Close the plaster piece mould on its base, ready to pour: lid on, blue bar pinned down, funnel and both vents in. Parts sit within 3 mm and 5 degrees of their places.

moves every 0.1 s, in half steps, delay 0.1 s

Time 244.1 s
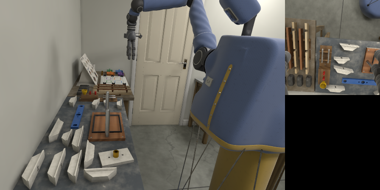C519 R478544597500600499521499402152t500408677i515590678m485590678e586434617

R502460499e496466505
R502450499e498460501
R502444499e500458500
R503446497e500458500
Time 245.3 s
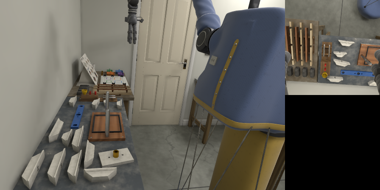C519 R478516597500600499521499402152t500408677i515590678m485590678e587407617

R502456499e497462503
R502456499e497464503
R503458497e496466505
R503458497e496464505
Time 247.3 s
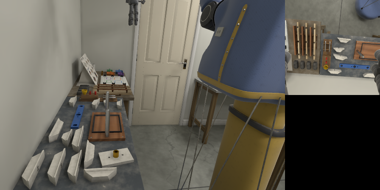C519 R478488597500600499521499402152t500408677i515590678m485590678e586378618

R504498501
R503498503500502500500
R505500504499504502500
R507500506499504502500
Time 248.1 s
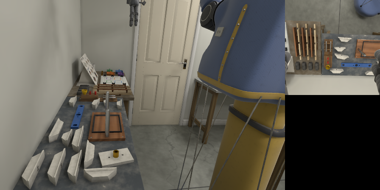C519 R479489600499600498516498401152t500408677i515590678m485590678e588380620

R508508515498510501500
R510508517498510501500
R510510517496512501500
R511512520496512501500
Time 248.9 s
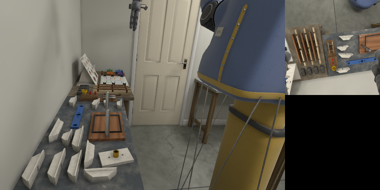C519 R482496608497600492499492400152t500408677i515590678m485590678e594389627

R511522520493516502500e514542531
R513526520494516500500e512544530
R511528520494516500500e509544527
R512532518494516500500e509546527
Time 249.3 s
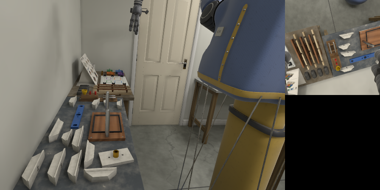C519 R484502613495599487487487402152t500408677i515590678m485590678e598396633

R510532517494518500500e509546527
R510536515494518498500e506548529
R511538513492518498500e507550527
R507542512492518498500e505550526
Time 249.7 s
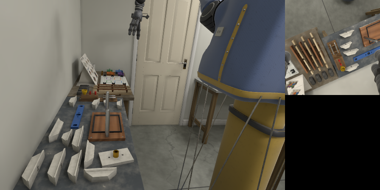C519 R485509617493598483475482405152t500408677i515590678m485590678e601406639

R506544510492518498500e507552527
R505544505492518498500e503556528
R505546504490518497500e501558525
R504548501490518497500e497560524
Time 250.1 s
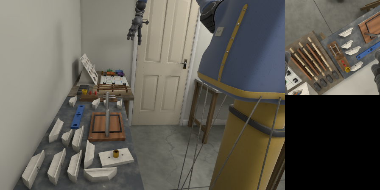C519 R486520619492597477462476411152t500408677i515590678m485590678e602416644

R502550499493518496500e493558523
R499552496493518496500e490560522
R496552491491516495500e488560520
R495552488491516495500e484562518
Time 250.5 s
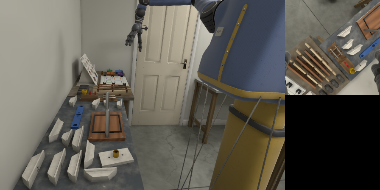C519 R485531619492596472450471418152t500408677i515590678m485590678e602429649

R494552486493516494500e482558518
R492552483493516494500e479556515
R491552479493516494500e478556512
R490552476493516494500e476560512
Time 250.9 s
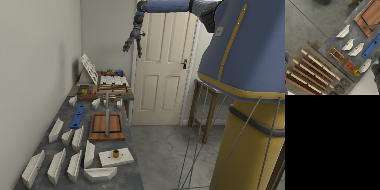C519 R483543616492594467439469427152t500408677i515590678m485590678e599441652

R487550473494514492500e472554511
R486550469494514492500e466554509
R484548468494512492500e465550507
R481544465494512492500e465548507
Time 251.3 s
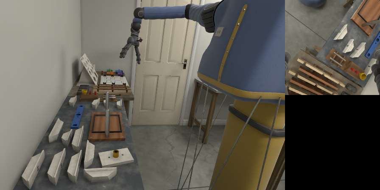C519 R480554610494593463430470435152t500408677i515590678m485590678e594453655

R481546463496512493500e463552504
R479542463498512493500e462544502
R480540461498510491500e454540500
R478536460498510491500e454536500
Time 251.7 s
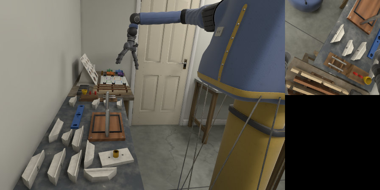C519 R475564603496592460423472443152t500408677i515590678m485590678e586463655

R478534460498510493500e454534493
R478532460498510493500e457530496
R477528458500510492500e450528494
R476526460502508492500e446526493
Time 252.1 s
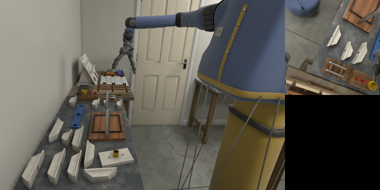C519 R469573594500591459417477450152t500408677i515590678m485590678e574471654

R476524460502508492500e449520490
R476520462502508494500e449516488
R477520464504508495500
R474514466505508495500
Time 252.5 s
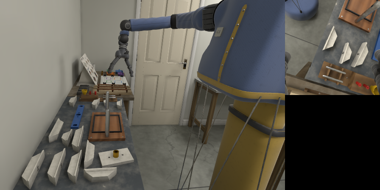C519 R464578587502592460413482454152t500408677i515590678m485590678e566474653

R476514466506508493500
R476510468506508493500e450506486
R475508470505508495500
R476506474507508496500
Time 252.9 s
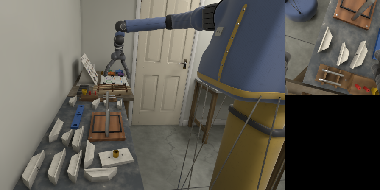C519 R457581580505593464409489459152t500408677i515590678m485590678e553476649

R476504474507506496500
R475500478509506498500
R476498481509506498500
R478496483509508498500
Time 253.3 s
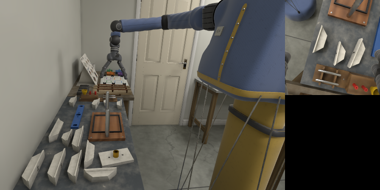C519 R452583576505595468408493463152t500408677i515590678m485590678e547478647

R477496485509508498500
R479494488509508498500
R478492490511506499500
R479490492511506499500
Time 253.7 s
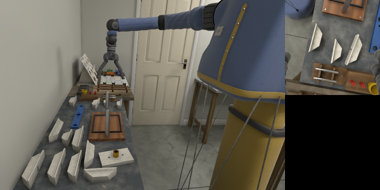C519 R446582574505597475405497468152t500408677i515590678m485590678e538479643

R481488495511506499500
R480488496510508501500
R482486497510508501500
R482486499510506501500
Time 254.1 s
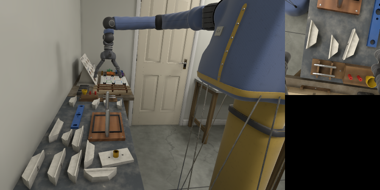C519 R442581573505598481404499472152t500408677i515590678m485590678e533479641

R483484501510506501500
R483486501508506500500e474462488
R485484502508506500500
R484480506510508503500e465350471
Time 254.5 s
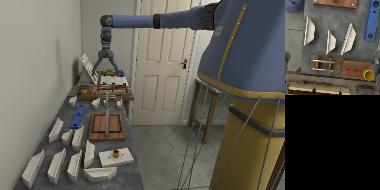C519 R438578574504599487403501477152t500408677i515590678m485590678e528476638

R484480506510508503500e466360472
R484478512512508503500e472368473
R481470522513510504500e474384474
R482468528513512504500e478400475
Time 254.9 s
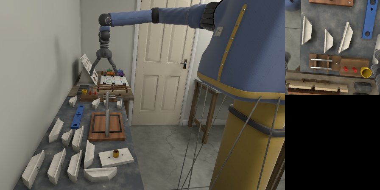C519 R436578573503599489402501478152t500408677i515590678m485590678e524468636

R482466528513512504500e481418478
R487472525512510503500e485442481
R490478514508506502500e487466486
R495488505506504502500e490486491
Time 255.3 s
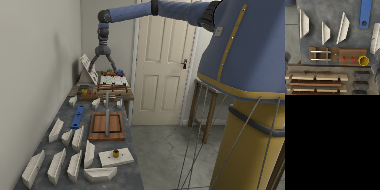C519 R432573578501600496401500485152t500408677i515590678m485590678e522454632

R495488503
R496490501504502501500
R499492502
R500492500504502501500
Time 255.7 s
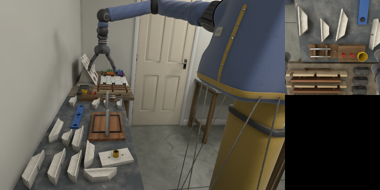C519 R431571579500600499401500487152t500408677i515590678m485590678e520451631

R502494501
hold
R502496499
hold
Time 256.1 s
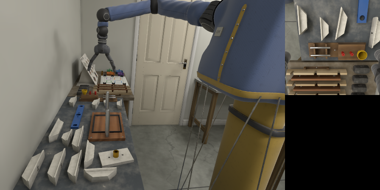C519 R430571579500600500401500487152t500408677i515590678m485590678e520451631

hold
hold
hold
hold
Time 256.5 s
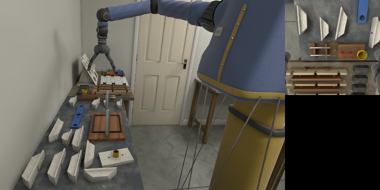C519 R430571579500600500401500487152t500408677i515590678m485590678e520451631

R505494495
hold
R505494497
hold
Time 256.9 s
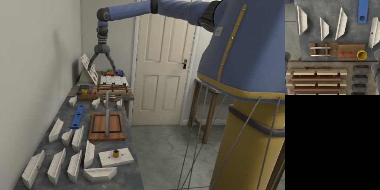C519 R431571579500600500401500487152t500408677i515590678m485590678e520451631

hold
R503494497t500502500i500498500m500498500
R501494498t500511500i500489500m500489500
R499494498t500512500i500488500m500488500e494512498
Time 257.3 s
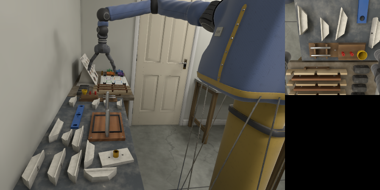C519 R430570579500600500401500487151t500412677i515586679m485586679e520451631

R495496496t500510499i500489499m500489499e492516498
R491500495498500499500t500508499i500490499m500490499
R487504494t500507500i500489500m500489500
R485508496497500497500t500506500i500488500m500488500
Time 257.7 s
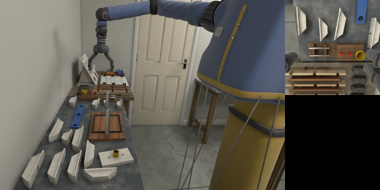C519 R429571578500600499401500487126t500424676i515572678m485572678e519453630

R483512495497500497500t500506500i500488500m500488500
R479516494497500497500t500507500i500488500m500488500
R477518493497500497500t500508500i500488500m500488500
R473520492494500498500t500509500i500488500m500488500
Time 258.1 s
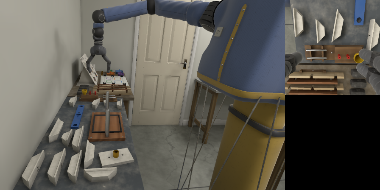C519 R424574577503600497401503487103t500432677i515558678m485558678e515453627

R471526492494500498500t500509500i500488500m500488500
R471528494495500496500t500509500i500488500m500488500e467530478
R469530491493500496500t500509500i500488500m500488500
R469530491493500496500t500509500i500489500m500489500
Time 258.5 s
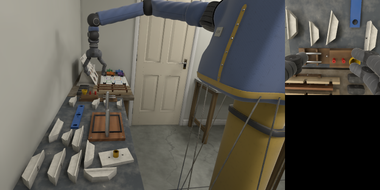C519 R417580576506600493401505487078t500443677i515543678m485543678e508456623

R469528491494500498500t500511500i500495500m500495500
R469530491496500499500t500512500i500496500m500496500
R471530492497500497500t500512500
R471530492495500496500t500502500i500497500m500497500
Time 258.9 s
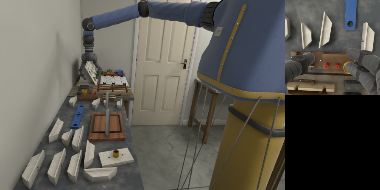C519 R410588575509599489401507487057t500456677i515536678m485536678e501460617

R471530492494500498500t500509498i500491498m500491498
R471530494496500499500t500502500i500499500m500499500
R471532494496500499500t500511498i500494499m500494499e463544460
R469532491496502499500t500501501i500504501m500504501
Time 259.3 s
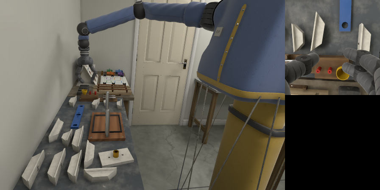C519 R403595573512598485401510486045t500463676i515531677m485531677e494464610

R473532492496502499500
R471530492496500499500
R473532492
R472532490498500499500
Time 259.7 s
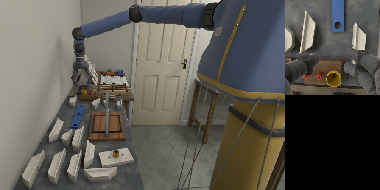C519 R396604571514597481402511486046t500465677i515534678m485534678e485472601

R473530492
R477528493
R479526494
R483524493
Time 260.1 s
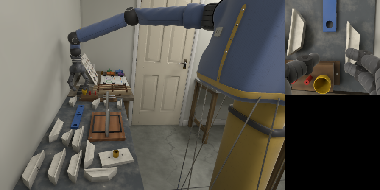C519 R391610570514597481402512486047t500465677i515534678m485534678e481477594

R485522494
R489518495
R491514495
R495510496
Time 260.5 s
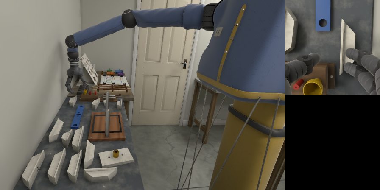C519 R387615570514597481402512486047t500465677i515534678m485534678e477481588

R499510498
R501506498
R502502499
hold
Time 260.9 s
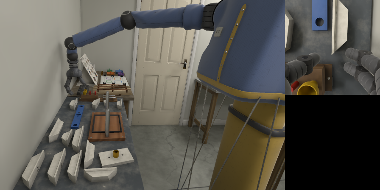C519 R386618569514597481402511486047t500465677i515534678m485534678e476484586

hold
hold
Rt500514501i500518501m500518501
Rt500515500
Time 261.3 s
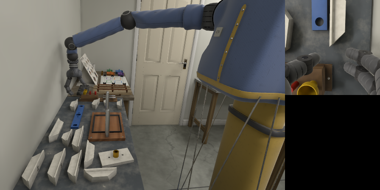C519 R386618569514597481402511486047t500465677i515534678m485534678e476484586

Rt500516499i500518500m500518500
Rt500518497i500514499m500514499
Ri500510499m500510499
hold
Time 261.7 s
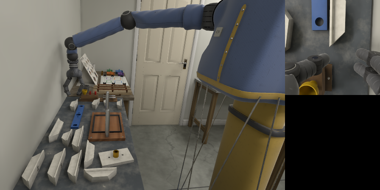C519 R386618569514597481402511486047t500487676i515556679m485556679e476484586

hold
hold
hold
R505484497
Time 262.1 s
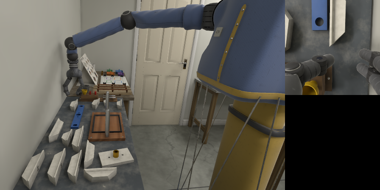C519 R386618569514597481402511486045t500492675i515560678m485560678e476484586

R505472497
R504466499
R504470499
R504478499e490494485
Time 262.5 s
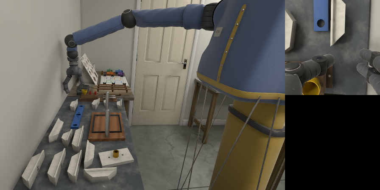C519 R386612569513597481402511486045t500493675i515560678m485560678e477481588

hold
hold
hold
hold
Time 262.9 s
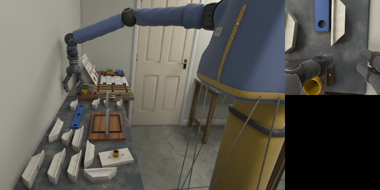C519 R386611569514597481402511486045t500493675i515560678m485560678e477479588

hold
hold
R504496499
hold
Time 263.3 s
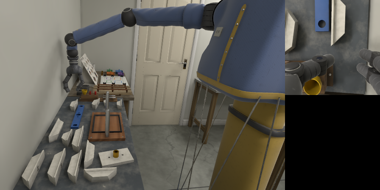C519 R386611569514597481402511486045t500493675i515560678m485560678e477479588

hold
hold
R509490496504500501500t500472502i500492500m500492500
R519484493506500500500i500488500m500488500
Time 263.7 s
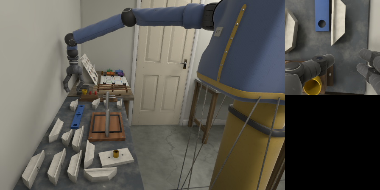C519 R386611569514597482402511486049t500487676i515559678m485559678e477478589

R540484484513500499500i500488500m500488500
R561488476518502501500i500488500m500488500
R584496468525502501500i500488500m500488500
R598506463529502500500i500488500m500488500
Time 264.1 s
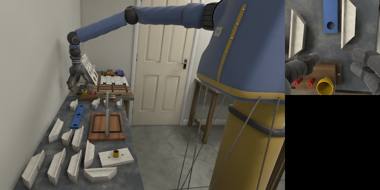C519 R395609566513599492401512489058t500465677i515545678m485545678e481475594

R603514459529502500500t500503500i500499500m500499500e507492510
R603520461527502499500t500511498i500494499m500494499
R586524466525502499500t500501500i500498500m500498500
R565526475521502498500t500505498i500491499m500491499
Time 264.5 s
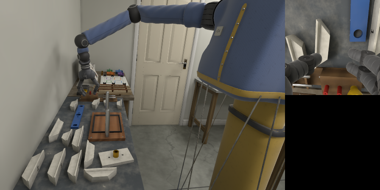C519 R416613559512599512401513493044t500471676i515537678m485537678e485472600

R540522482513502498500t500493501i500498500m500498500
R523516492507500498500t500495501i500499500m500499500
R511508497e489504487
R505500497500500500500
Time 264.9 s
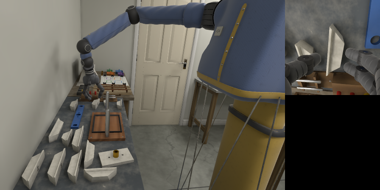C519 R423618557513597521401515495045t500466676i515534678m485534678e483474597

hold
hold
hold
hold
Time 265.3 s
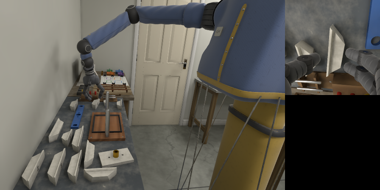C519 R423618556513597520401514495046t500465677i515534678m485534678e482473596

hold
R501496498
hold
hold
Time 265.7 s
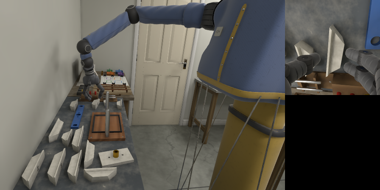C519 R423618556513597520401515495046t500465677i515534678m485534678e482473596

hold
R502510499
R501524498
R501538498
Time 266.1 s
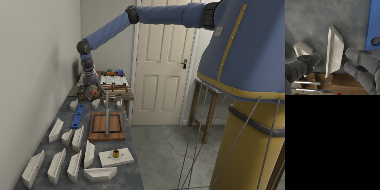C519 R423620556513597520401515495046t500465677i515534678m485534678e482474596

R501544498
R502540499
R502526499
R504512499
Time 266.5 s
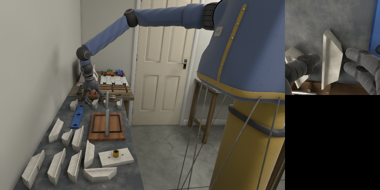C519 R423630556514597520401515495046t500465677i515534678m485534678e480480593

hold
hold
hold
Rt500504500i500497500m500497500
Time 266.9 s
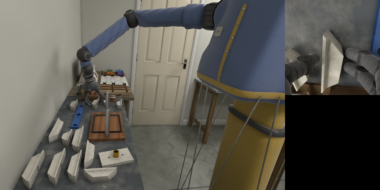C519 R423630556513597520401515495046t500465677i515534678m485534678e480481593

Rt500505500i500496500m500496500
Rt500505500i500496500m500496500
Rt500505500i500496500m500496500
Rt500505500i500496500m500496500
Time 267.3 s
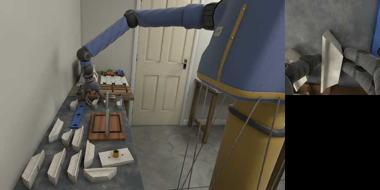C519 R423630556513597520401515495036t500471677i515529678m485529678e480481593

Rt500505500i500496500m500496500
Rt500499500i500496501m500496501
Rt500501499i500500501m500501500
Rt500511496i500493498m500494498
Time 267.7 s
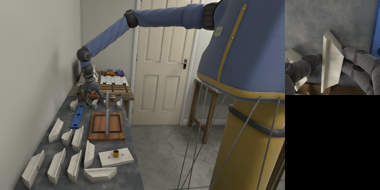C519 R423630556513597520401515495032t500472677i515527678m485527678e480481593

Rt500523492i500487495m500486495
R501494498t500528489i500480493m500480493
R501484498t500526489i500480492m500480493e492496491
R503468497i500479492m500479492e495484496
